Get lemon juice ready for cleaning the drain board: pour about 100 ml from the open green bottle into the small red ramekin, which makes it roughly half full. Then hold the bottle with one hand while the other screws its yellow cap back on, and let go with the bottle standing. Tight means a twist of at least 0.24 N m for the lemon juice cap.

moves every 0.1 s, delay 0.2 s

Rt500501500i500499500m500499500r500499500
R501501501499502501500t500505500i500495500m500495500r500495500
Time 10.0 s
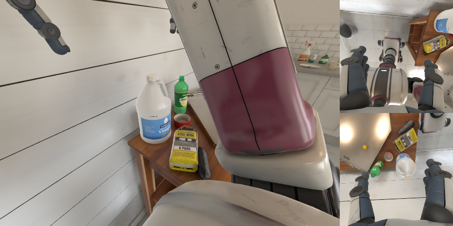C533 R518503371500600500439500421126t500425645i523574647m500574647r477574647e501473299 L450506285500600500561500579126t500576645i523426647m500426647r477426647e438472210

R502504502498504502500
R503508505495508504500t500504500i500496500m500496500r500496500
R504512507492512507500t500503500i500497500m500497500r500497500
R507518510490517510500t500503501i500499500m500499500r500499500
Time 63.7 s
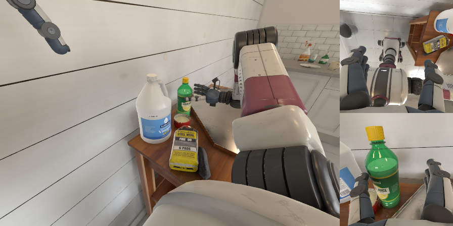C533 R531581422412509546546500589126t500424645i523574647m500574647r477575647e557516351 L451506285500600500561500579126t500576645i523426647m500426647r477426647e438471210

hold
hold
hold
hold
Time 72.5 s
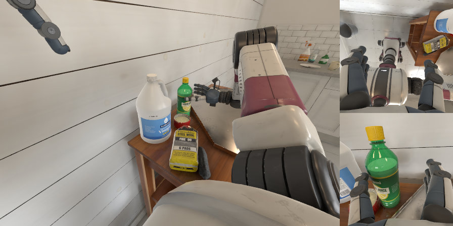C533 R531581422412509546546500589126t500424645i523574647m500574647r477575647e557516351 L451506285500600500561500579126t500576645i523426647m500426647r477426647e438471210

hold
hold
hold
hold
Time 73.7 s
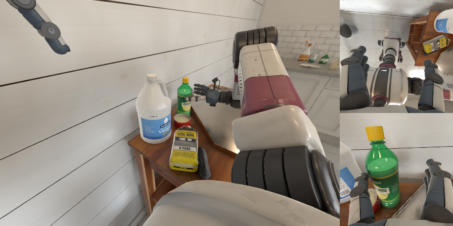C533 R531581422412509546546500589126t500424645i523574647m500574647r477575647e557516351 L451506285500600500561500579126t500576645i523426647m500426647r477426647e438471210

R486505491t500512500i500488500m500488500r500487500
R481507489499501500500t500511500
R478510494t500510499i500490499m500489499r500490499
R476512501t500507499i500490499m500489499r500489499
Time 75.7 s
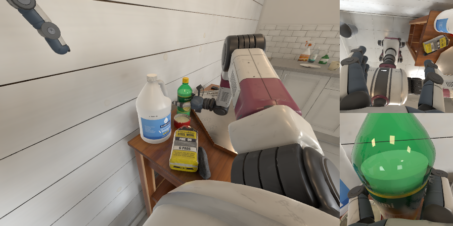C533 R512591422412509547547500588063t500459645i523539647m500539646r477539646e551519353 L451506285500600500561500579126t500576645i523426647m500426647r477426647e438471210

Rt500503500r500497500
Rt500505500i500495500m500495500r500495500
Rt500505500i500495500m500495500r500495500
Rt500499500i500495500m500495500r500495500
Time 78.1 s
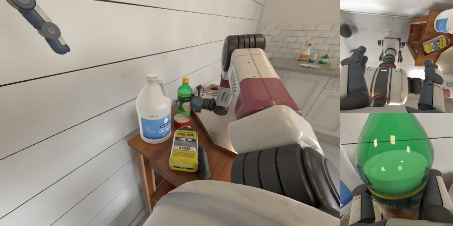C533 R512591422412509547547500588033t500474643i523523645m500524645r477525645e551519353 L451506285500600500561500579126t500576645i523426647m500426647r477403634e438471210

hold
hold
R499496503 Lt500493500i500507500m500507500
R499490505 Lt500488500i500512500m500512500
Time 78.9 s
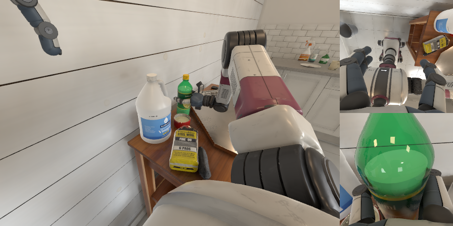C533 R512583423412508547547501588033t500474643i523523645m500524645r477525645e549514351 L451506285500600500561500579106t500564645i523440647m500440647r477397629e438471209

R502463476500492499500 Lt500493500i500512500m500512500
R504471460500488499500 Lt500493500i500512500m500512500
R506478450500485500500t500520494m500487497r500485496 Lt500492499i500512500m500512500
R506482446500483500500e503482488 Lt500492499i500510500m500510500
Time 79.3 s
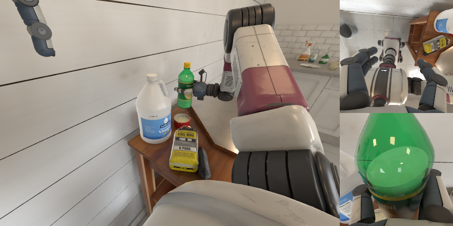C533 R512570416409509540540500592032t500474643i523523645m500524645r477525645e547504347 L451506285500600500561500579087t500557646i523452647m500452647r477397629e438471210

R506485444500482499500 Lt500491500i500505500m500505500
R505485443500481499500 Lt500490500i500504500m500504500
R502486443500481499500 Lt500489500
R499486444500481499500 Lt500495500i500501500m500501500
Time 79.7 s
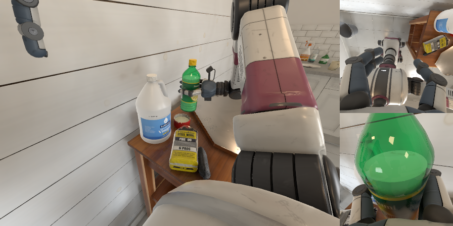C533 R515563393402509517517500598032t500474643i523523645m500524645r477525645e547496341 L451506285500600500561500579069t500549645i523462647m500462647r477397629e438471210

R495487444500481499500 Lt500494499i500507499m500507499r500501501
R490488443500481500500e490485487 Lt500497500i500501500m500501500r500500499
R485490444500482500500e488484486 Lt500493499i500505499m500505499r500501500
R480492445500482499500e484485486 Lt500497500i500497500m500497500r500499499
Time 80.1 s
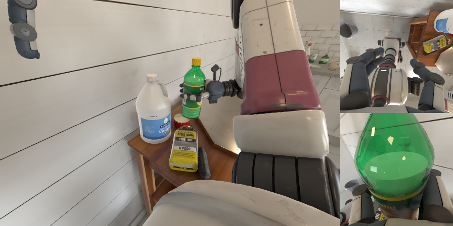C533 R513557366401509489489500599032t500474643i523523645m500524645r477525645e543488335 L450506285500600500561500579056t500540645i523467646m500467646r477398630e438472210

R475494447500483499500e480485485 Lr500498498
R470495449500484499500e477487484 Lr500497498
R466497452500484499500e474488484 Lr500496496
R462498454500485499500e473490485 Lr500497497
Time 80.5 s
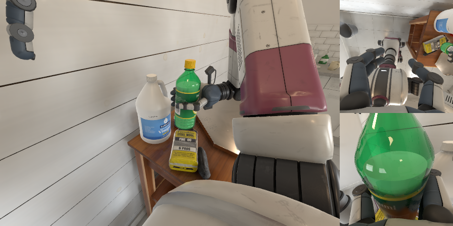C532 R505554349405509472471500596032t500474643i523523645m500524645r477525645e537481332 L448505289500600500563500578054t500537645i523465646m500465646r477400632e433470215

R460500456500486499500e471491485
R459500457500487499500e470493484
R458501458501487499500e469494482
R458501457501487499500
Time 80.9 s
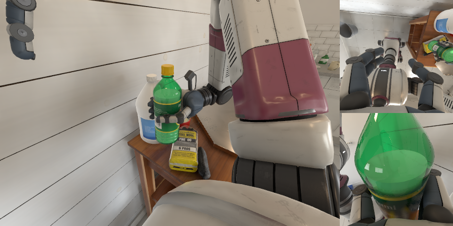C532 R488553330412509453452500588032t500474643i523523645m500524645r477525645e526477326 L448505289500600500563500578055t500537645i523464646m500464646r477397629e434470214

R459501457500488499500
R459500457500488499500 L501500500
R459501458501488499500 L503502503500502500500
R460501459501488499500 L506505507500504500500
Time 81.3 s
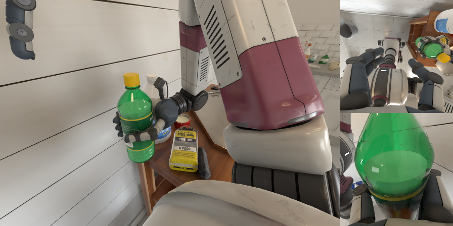C533 R472555308424509435435500576032t500474643i523523645m500524645r477525645e514477317 L450506285500600500561500579055t500537645i523464646m500464646r477397629e438471210

R465500464500490499500 L511509514500506500500
R471500471500492499500 L515512518500508500500
R481500481501495500500t500519494i500493499r500484495 L514510516500507500500
R489499488501497500500 L510507511500505500500
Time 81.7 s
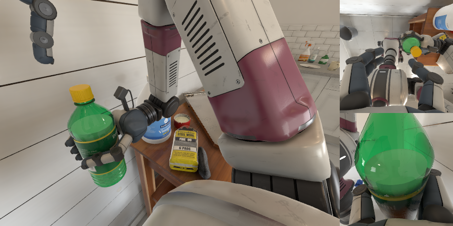C533 R456556292436509424424501565032t500474643i523523645m500524645r477525645e502477308 L454509289500600500566500575055t500537645i523464646m500464646r477397629e440473213

R495499494 L505503505
R497499497 L502501502
hold
hold
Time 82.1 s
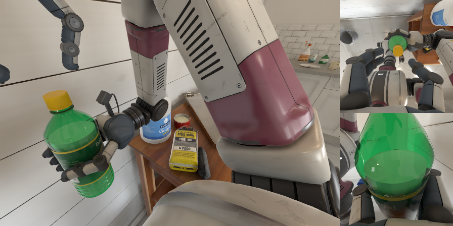C533 R452556288439509421421500561032t500474643i523523645m500524645r477525645e498477304 L457512293500600500571500571055t500537645i523464646m500464646r477397629e442474218

L500500499
hold
R501499500501499499500
hold
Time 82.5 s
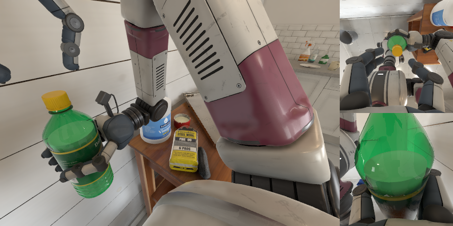C533 R452556287439509421421500561032t500474643i523523645m500524645r477525645e498477304 L457512293500600500571500571055t500537645i523464646m500464646r477397629e442474218

hold
hold
hold
hold
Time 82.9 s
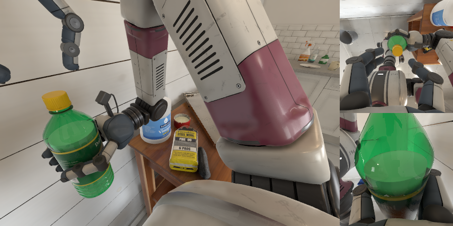C533 R452556288440509421421501561032t500474643i523523645m500524645r477525645e497477304 L457512293500600500571500571055t500537645i523464646m500464646r477397629e442474218

hold
hold
hold
hold
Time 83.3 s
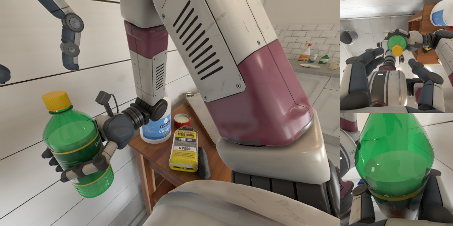C533 R452556288440509421421501561032t500474643i523523645m500524645r477525645e497477304 L457512293500600500571500571055t500537645i523464646m500464646r477397629e442474218

hold
hold
hold
hold
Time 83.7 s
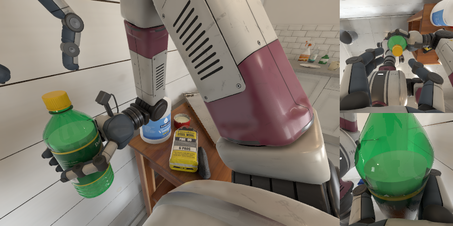C533 R452556288440509421421501561032t500474643i523523645m500524645r477525645e497477304 L457512293500600500571500571055t500537645i523464646m500464646r477397629e442474218

hold
hold
hold
hold
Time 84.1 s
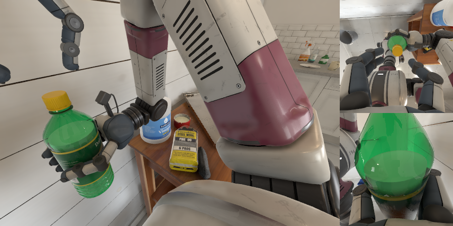C533 R452556288440509421421501561032t500474643i523523645m500524645r477525645e497477304 L457512293500600500571500571055t500537645i523464646m500464646r477397629e442474218

hold
hold
hold
hold
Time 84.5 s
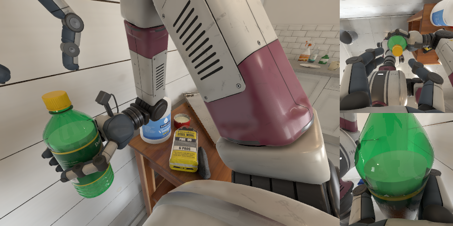C533 R452556288440509421421501561032t500474643i523523645m500524645r477525645e497477304 L457512293500600500571500571055t500537645i523464646m500464646r477397629e442474218

hold
hold
L501504500
L501508500
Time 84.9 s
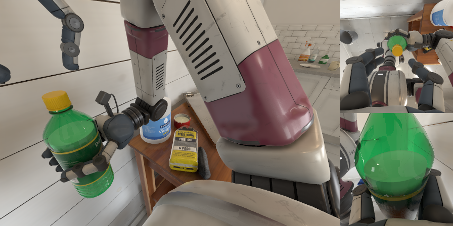C533 R452556288440509421421501561032t500474643i523523645m500524645r477525645e497477304 L457512293500600500571500571055t500537645i523464646m500464646r477397629e442474218

Rt500519495r500484495 L501513500e493502499
L501517500t500496500i500504500m500504500
L501519500t500495500i500505500m500505500
L501518500
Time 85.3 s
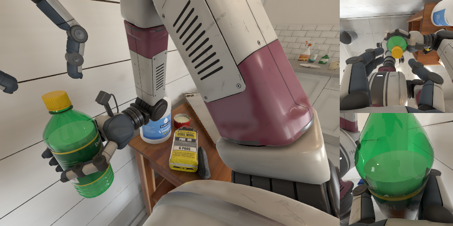C533 R452556288440509421421501561032t500474643i523523645m500524645r477525645e497477304 L457516294500600500571500571055t500537645i523464646m500464646r477397629e441475218

L501514500t500499500i500500501m500500501
L500510499t500493499i500505499m500505499r500502502
L500505499t500498500i500503500m500503500r500500501
Lt500493499i500506499m500506499r500502502
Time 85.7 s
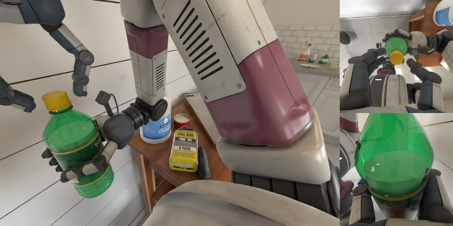C533 R452556288440509421421501561033t500473643i523523645m500523645r477525645e497477304 L458523294500600500571500571048t500533645i523468647m500468647r477397629e439475217

Lt500500501i500500501m500500501r500500499
Lt500493499i500505499m500505499r500501501
Lt500498501i500502501m500502501r500498498
L500500500t500496500i500505500m500505500
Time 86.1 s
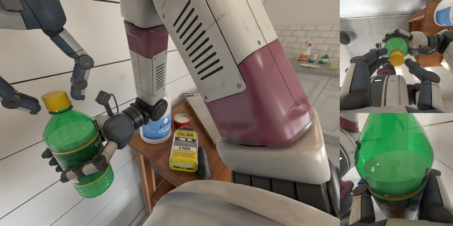C533 R452556288440509421421501561033t500473643i523523645m500523645r477525645e497477304 L458524293500600500571500571038t500528645i523472646m500472646r477400632e438475217

Lt500496501i500504501m500504501
Lt500496500i500505500m500505500
Lt500495500i500505500m500505500
Lt500495500i500505500m500505500
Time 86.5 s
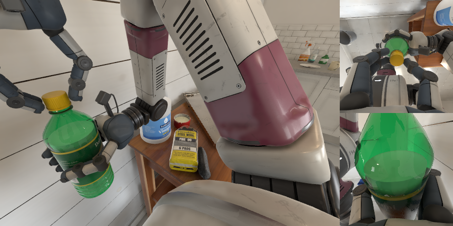C533 R452556288440509421421501561033t500473643i523523645m500523645r477525645e497477304 L458524294500600500571500571030t500524645i523477647m500477647r477400632e438475217

Lt500501500i500505500m500501500
Lt500501500i500505500
Li500505500
Li500505500
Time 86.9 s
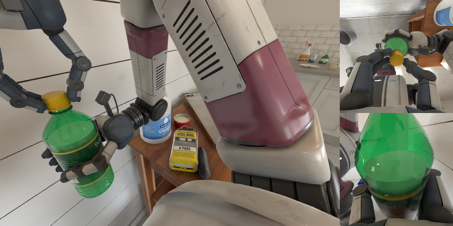C533 R452556288440509421421501561033t500473643i523523645m500523645r477525645e497477304 L458524294500600500571500571027t500523645i523483647m500479647r477400632e438475217

Li500505500
Lt500495499i500503499m500504499
Lt500485494i500510495m500512496r500500499
Lt500476490i500517492m500519493r500503502
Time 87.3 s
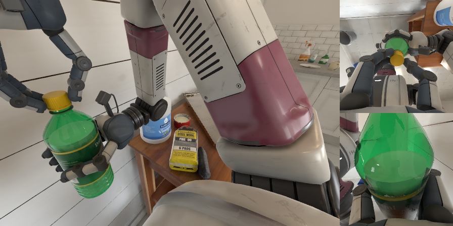C533 R452556288440509421421501561033t500473643i523523645m500523645r477525645e498477304 L458524294500600500571500571027t500524645i523487647m500479647r477400632e438475217

R500498499502500499500 Lt500476490i500517492r500506505
Lt500482493i500513495m500514495r500506504
R500499500501500500500 Lr500504503
Lt500483494r500503502
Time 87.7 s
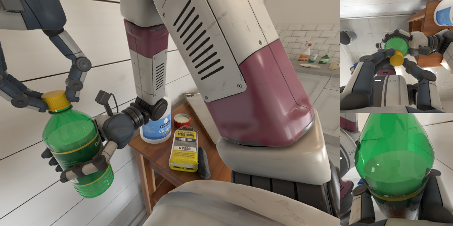C533 R452556287440510421421501561033t500473643i523523645m500523645r477525645e498477304 L458524293500600500570500571022t500521644i523488646m500481646r477407637e438475217

R500499500 Lr500504503
Lr500502502
L500499499500502500500
L500500499500511500500
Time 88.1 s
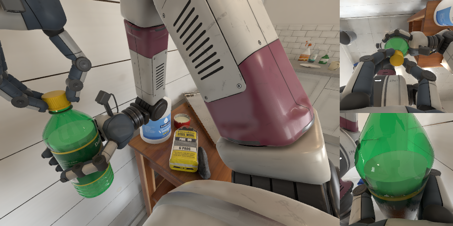C533 R452556288440510421421500561033t500473643i523523645m500523645r477525645e498477304 L458524293500600500571500571022t500521644i523488646m500481646r477411640e438475217

L499500499500523500500e489506503
L498500499500536499500
L497500499500546499500
L497500499500551500500t500482493i500514494m500515495e482512507
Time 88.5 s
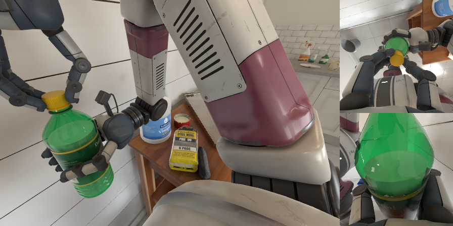C533 R452556288439510421421500561033t500473643i523523645m500523645r477525645e497477304 L457524293500600500585500553022t500521645i523488646m500481646r477413641e436476217

L498500500500552500500t500479491i500516493m500517494
L497500501500552499500t500477490i500518492m500519493e485514509
L497500501500551500500t500476489i500519491m500520492
Rt500519495m500487496r500483494 L497500501500551500500e488514509
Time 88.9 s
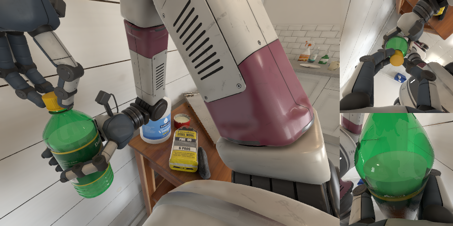C532 R449554292437510423422500563033t500473643i523523645m500523645r477525645e496476307 L454523297500600499598500479022t500521644i523488646m500481646r477413641e425479225

L499500502500552500500i500518491
L499500502500552499500e495508506
L499500503500552499500
L499500503500551500500e501502503
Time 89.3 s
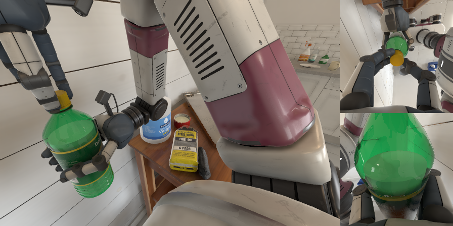C533 R452556288439510421421500561032t500473643i523522645m500523645r477524645e498477304 L455524294500600500550500414022t500521644i523488646m500481646r477413642e424487224

L500500503500551500500e504498502
L501500502500552500500
L502500502500552500500e503500502
L501500503500552500500
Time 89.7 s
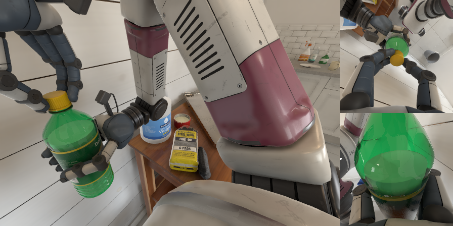C533 R452556287440510421421500561032t500473643i523522645m500523645r477524645e498477304 L455524295500600499487499401022t500521644i523488646m500481646r477413642e425487225

L502499503500552500500e504499502
L503500502500552500500e504497500
L504500501500551500500
L503500500500551500500e501501502
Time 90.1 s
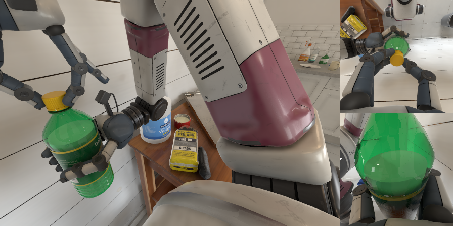C533 R452556287440510421421500561032t500473643i523522645m500523645r477524645e498477304 L455524296500600500422500438022t500521644i523488646m500481646r477413642e425488226

L502500500500550499500
L503499500500538500500e501501501
L502499499500526500500e503498500
L502500499500519500500t500478491i500516493m500518493e504495498
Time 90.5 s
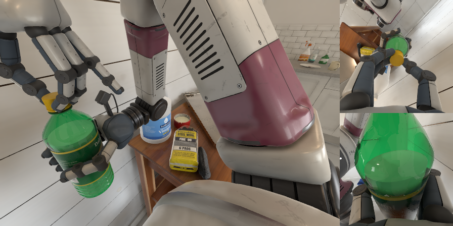C533 R452556287440510421421500561032t500473643i523522645m500523645r477524645e498477304 L457524297501600500400501505022t500521644i523488646m500481646r477413642e425488227

L501500500500518500500t500483493i500512495m500514495
L501499500500518500500
L501500499500518500500
L501500499500518500500t500481492i500515494m500516494e500499499
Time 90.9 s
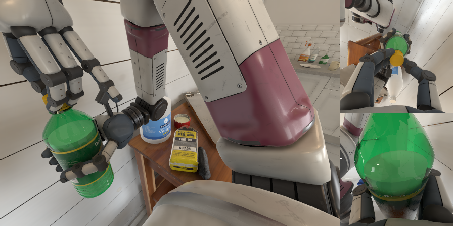C533 R452556287439510421421500561032t500473643i523522645m500523645r477524645e498477304 L457524297500600499406500534022t500521644i523488646m500481646r477413642e426487227

L501499499500518500500t500478491i500517493m500518493
L502499499500518500500t500476489i500519491m500520492e502498499
L501500499500517500500
L501499499500513500500
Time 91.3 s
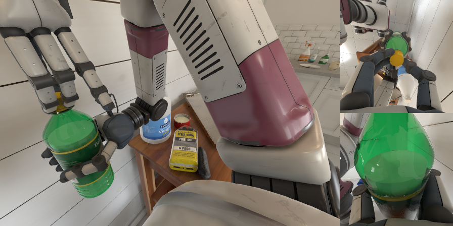C532 R450554292437510423423500563032t500473643i523522645m500523644r477524645e496476307 L456523300500600499420501559022t500521644i523487646m500481646r477413642e422486232

Rm500492499r500489497 L501499499501509500500
L501499499501507500500
L500500499500507500500
L500500500500507501500
